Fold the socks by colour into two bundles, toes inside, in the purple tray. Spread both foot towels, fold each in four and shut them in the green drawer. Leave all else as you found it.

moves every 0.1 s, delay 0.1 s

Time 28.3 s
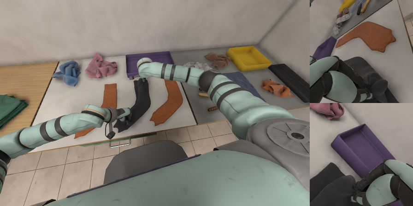C560 R486629375500600500483500599000t512532604i518541605m504539604e558577324 L468628305500600500431500428000t513469605i518459605m504462604e385583256 E485555

R494511501 L494512500
R495511500e490502499 L495512501
R496511500 L495511501
R496509500 L496510500
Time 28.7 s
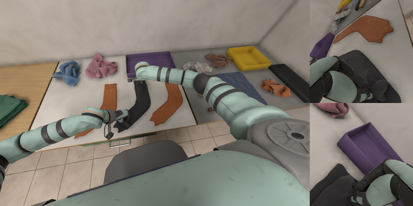C560 R483634376500600500483500599000t512532604i518541605m504539604e554578323 L465634306500600500431500428000t513469605i518459605m504462604e384584254 E485555

R497507500 L497508500
R499504500 L499504500
hold
R501499499
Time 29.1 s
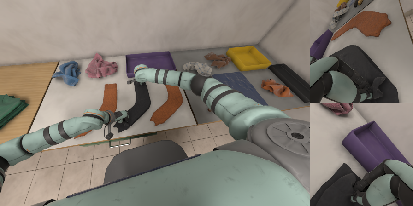C560 R481638376500600500483500599000t512532604i518541605m504539604e553579322 L464638306500600500431500428000t513469605i518459605m504462604e384585253 E485555

hold
Rt506539475i495473482 Lt505460474i496527482m501512492
R501499500t504527486i497484491m500498498 L500500499t503472485i498516491m500502497
R500500501t501499499i499508500m500517502 L499500498t500500498i500492500m500483501
R500500501t500478501i500525501m500527502 L499500497t499521500i500473501m500474501
R501499502t501473500i500528500m501525501 L499500497t499527500i500472499m501470501
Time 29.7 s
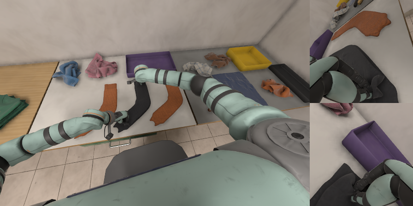C560 R481638376500600500483500599000t512533604i518544605m503547605e552579322 L463638306500600500431500428000t513467603i518454605m503455604e384585252 E485555

R500499502t501473500i499525499m501518500 L499499498t500529500i499476499
R500499501t500488499i499511499m500509500 L499499498t500517499i500491499m500490500
R500498501t500497500 L499499497t500504500
R500498501t500502500i500499500 Lt500497500i500501500
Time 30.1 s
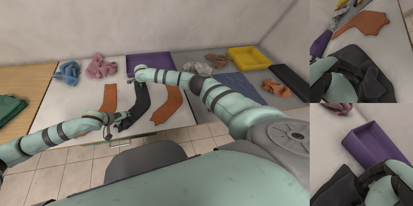C560 R481638377500600500483500599050t513507604i517571605m504569605e551579322 L463638305500600500431500428054t513496604i518429605m504430605e384585251 E485555

R500498501 L499498498t500491500i500505500m500502500
R501498502 L499498497t501481498i499512499m500506499
R501498502 L499499497t502475496i500517498m500510498
R500498501 L499499498t501484498i500511499m500508499
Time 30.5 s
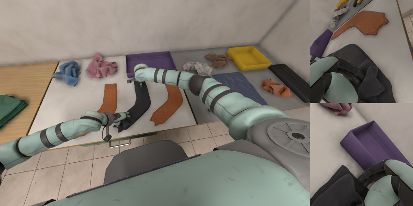C560 R481638379500600500483500599049t513509604i518570605m503570606e551579322 L462638304500600500431500428036t513483604i517436605m504433605e383585250 E485555

R500498501 L499499498t500494500m500507500
R501499501 L499499497t499502501i500501500m500505500
R501499501 L499498497t499504501m500504500
R500498501 L499498497i500500501m500503501
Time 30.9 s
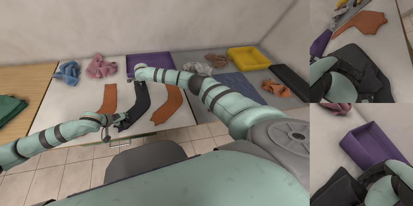C560 R481638379500600500483500599049t513509604i518570605m503570606e550579322 L461638303500600500431500428018t513473603i518445604m504442604e382584249 E485555

R500498501 L499499497t500503501
R501498501 L499498497t500507502i500494501m500496501
R501493501 L499493497t500512501i500489500m500490500
R501486501 L498487497t500514501i500487500m500487500
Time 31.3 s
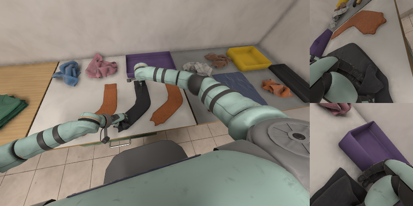C560 R481638380500600500483500599049t513509604i518570605m503570606e550578323 L460638302500600500431500428024t513479604i518442605m504442605e381583248 E485555

R501482501 L498483497
R500482500 L499482497
R500488500 L500488498
hold
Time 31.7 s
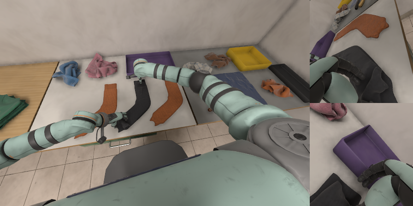C560 R480631381500600500483500599048t513509604i518570605m503570606e551576324 L459631301500600500431500428047t513491605i518431605m503431605e379579249 E485555

R501498499
hold
R503498499
R512495500 L501500501501500500500
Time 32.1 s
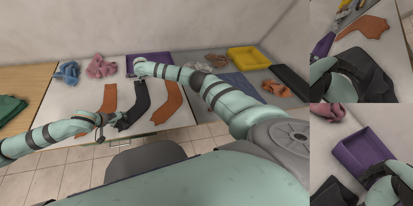C560 R481631381500600500483500599048t513509604i518570605m503570606e551576324 L459631301500600500431500428048t513491605i518431605m503430605e379579249 E485555

R523491501 L501502503502500499500
R530489502e528493504 L502504504502500498500
R534488503 L502504504502500498500
R536489503 L502504504502500499500
